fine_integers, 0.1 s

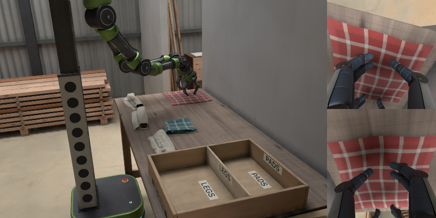R 654 65 52, 0 0 -100, -100 0 0, 37, tips 0 -28 145, 12 27 147, -12 27 147. L 656 218 53, -1 0 -100, 99 13 -1, 35, tips 0 26 145, 12 -25 147, -12 -26 147. Base. Camera -8 -1818 685, 22 91 -35, 97 -25 -4
65443,6546,5248,22184,-22189,48,3715,0,-2771,14541,1151,2656,14670,-1152,2653,14670,65583,21785,5331,-20764,-23561,98,3471,0,2623,14497,1152,-2540,14673,-1151,-2577,14677,0,0,0

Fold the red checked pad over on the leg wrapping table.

65599,6328,3236,22192,-22195,63,3745,0,-2804,14549,1152,2693,14679,-1152,2691,14680,65865,21622,3323,-20773,-23569,82,3758,0,2799,14529,1151,-2647,14676,-1152,-2673,14680,0,-16,0
